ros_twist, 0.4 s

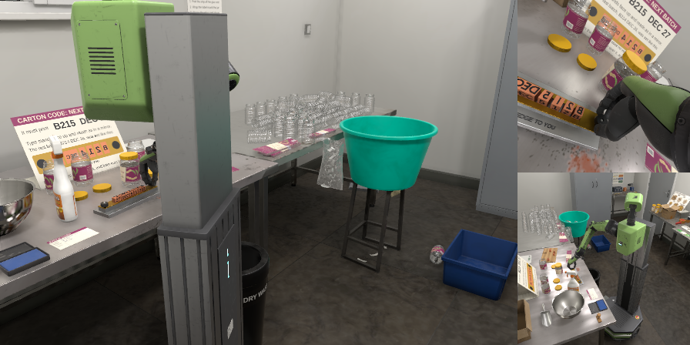R 281 -503 50, 1 -2 -100, 88 -47 2, 17, tips 15 30 124, 24 61 125, 6 62 125, -10 43 56. Base. Camera -455 881 614, 21 -92 -33, -97 -23 -1

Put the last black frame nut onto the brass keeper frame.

twist: {linear: {x: 0.000, y: -0.001, z: -0.007}, angular: {x: 0.00, y: -0.04, z: -0.22}}
gripper: {position: 0.002}
thumb: {thumb_x: 0.000, thumb_y: 0.000, thumb_z: 0.000}
index: {index_x: 0.000, index_y: 0.000, index_z: 0.000}
middle: {middle_x: 0.000, middle_y: 0.000, middle_z: 0.000}
ring: {ring_x: 0.000, ring_y: 0.000, ring_z: 0.000}
cmd_vel: {linear: {x: 0.000, y: 0.000}, angular: {z: 0.000}}
